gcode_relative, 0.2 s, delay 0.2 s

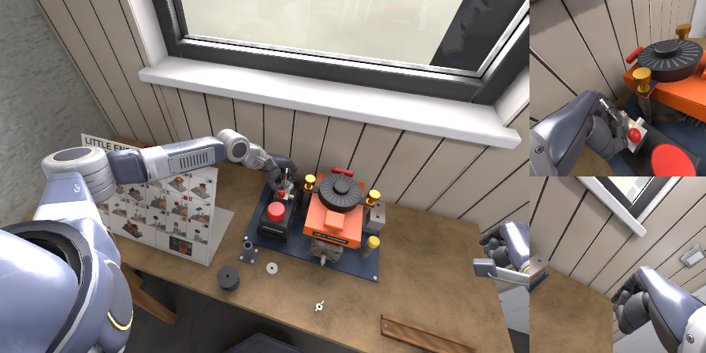R 484 -365 188, 41 -6 -91, 91 -10 41, 0, tips 21 44 80, 17 48 125, 6 44 74, -10 40 66, -22 38 60. L 559 114 107, -12 -28 -95, -88 48 -3, 10, tips 19 -31 106, 17 -65 109, 6 -45 62, -10 -43 56, -22 -42 51. Base. Camera 107 24 689, 61 21 -76, 32 -95 0

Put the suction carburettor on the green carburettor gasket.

T2 G91 G1 X0.0 Y0.0 Z0.0 A0.0 B0.0 C0.0 S8.9
T2 M100 (thumb) -1.0 9.2 4.8
T2 M100 (index) -1.1 -6.9 2.7
